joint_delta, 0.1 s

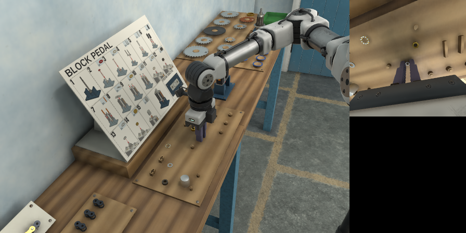R joints 66 87 -101 124 81 -82 63, 633 -28 13, 0 -1 -100, -7 -100 1, 12. Torso joints 690. Camera 354 624 643, 39 -69 -61, -89 -45 -7

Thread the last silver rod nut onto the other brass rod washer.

R500500500500500500500496
